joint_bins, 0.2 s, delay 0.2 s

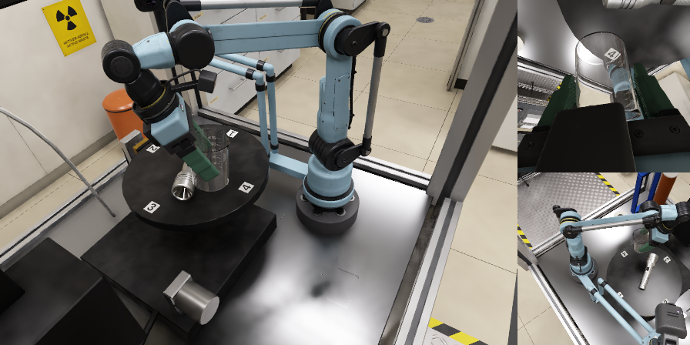R joints 34 2 81 3 112 10, 235 -145 302, -28 26 -93, -68 -73 0, 71. Camera 556 212 694, -58 -44 -68, -54 84 -8

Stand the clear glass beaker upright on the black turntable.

136 128 131 138 130 150 184
